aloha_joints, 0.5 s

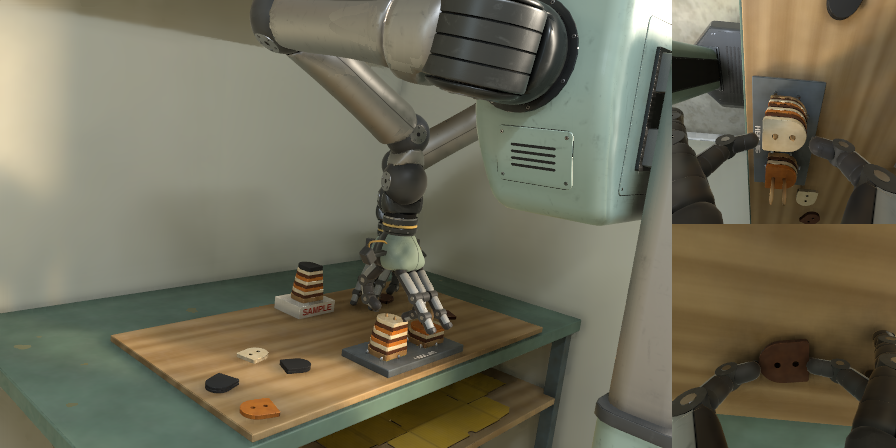R joints 88 31 -126 74 -53 8 34, 585 -276 19, -1 0 -100, -22 98 0, 45, tips 0 -33 129, 23 94 136, 0 30 130, -23 94 136. L joints 99 2 -122 116 -57 -4 21, 344 -7 98, -2 0 -100, 100 1 -2, 50, tips 0 35 131, 23 -102 130, 0 -33 132, -23 -101 131. Torso joints 808. Base. Camera -311 822 444, 69 -70 -18, -70 -71 10
[1.729, 0.035, -2.126, 2.031, -1.000, -0.074, 0.360, 0.40, 0.000, 0.035, 0.131, 0.023, -0.102, 0.130, 0.000, -0.033, 0.132, -0.023, -0.101, 0.131, 1.535, 0.538, -2.205, 1.290, -0.933, 0.139, 0.590, 0.36, 0.000, -0.033, 0.129, 0.023, 0.094, 0.136, 0.000, 0.030, 0.130, -0.023, 0.094, 0.136, 0.808, 0.000, 0.000, 0.000]

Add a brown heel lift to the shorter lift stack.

[1.773, 0.146, -2.162, 2.096, -0.977, -0.082, 0.212, 0.32, 0.000, 0.030, 0.129, 0.023, -0.102, 0.129, 0.000, -0.027, 0.130, -0.023, -0.102, 0.129, 1.648, 0.597, -2.181, 1.454, -1.016, 0.126, 0.582, 0.24, 0.000, -0.027, 0.127, 0.023, 0.090, 0.139, 0.000, 0.021, 0.128, -0.023, 0.089, 0.139, 0.806, 0.000, 0.000, 0.000]
